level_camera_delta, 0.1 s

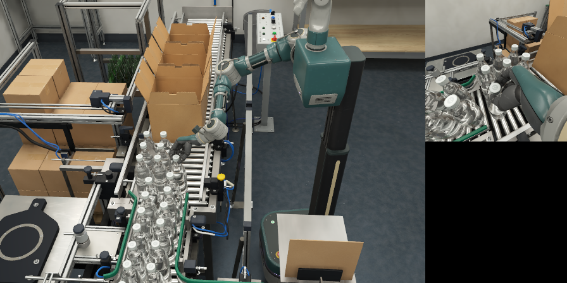R -184 1212 1311, -44 77 -46, -73 0 68, 19, tips 14 34 122, 20 68 125, 4 68 125, -12 63 121, -28 65 110. Base. Camera 1436, -2 65 76, 100 3 0

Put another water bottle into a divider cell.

R500494499499500500486t506529487i500480493m500489497r500500500l500500500 B500500500
